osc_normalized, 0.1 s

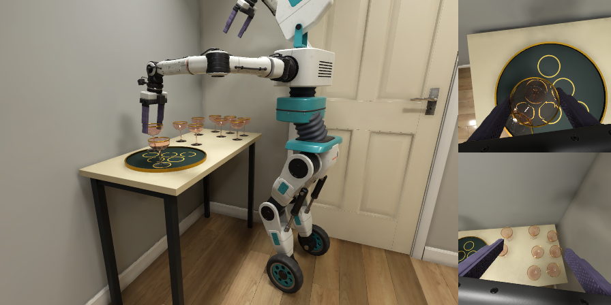R 458 60 1384, 59 7 -80, 7 -100 -4, 128. L 459 627 912, 16 6 -99, 33 -94 -1, 88. Base. Camera -525 1229 1114, 63 -73 -28, -76 -66 0

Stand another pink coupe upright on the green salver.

[0.000, 0.000, 0.000, 0.000, 0.000, 0.000, -1.00, 0.000, 0.001, -0.030, 0.000, 0.000, 0.000, -0.31, 0.000, 0.000, 0.000]
